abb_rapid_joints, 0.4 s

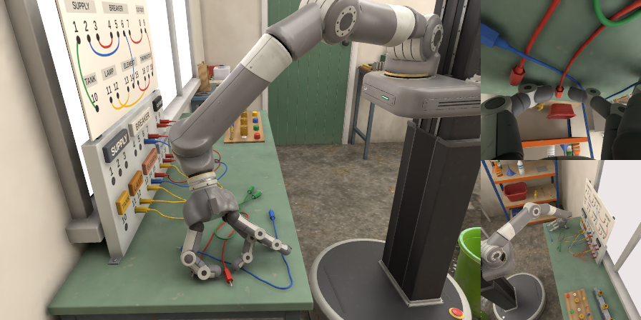R joints -34 74 -17 61 -100 -71 -4, 630 433 8, -21 49 -84, -96 -28 8, 22, tips 0 -24 158, 30 125 156, 0 21 160, -30 122 159. Torso joints 819. Camera 623 925 479, -5 -91 -41, -100 7 -4
MoveAbsJ [-34.2,74.0,-17.3,60.7,-100.2,-70.7,-4.2], vmax, fine, tool0;
g_MoveTo 21.9;
Set_thumb [0.0,-24.0,157.8];
Set_index [30.3,125.2,156.4];
Set_middle [0.0,21.2,160.0];
Set_ring [-30.3,122.4,159.1];
Set_torso [819.2];

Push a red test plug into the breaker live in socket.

MoveAbsJ [-34.6,73.1,-17.4,62.9,-99.4,-68.5,-4.5], vmax, fine, tool0;
g_MoveTo 20.5;
Set_thumb [0.0,-21.9,157.7];
Set_index [30.3,125.5,155.7];
Set_middle [0.0,19.2,160.0];
Set_ring [-30.3,124.8,156.8];
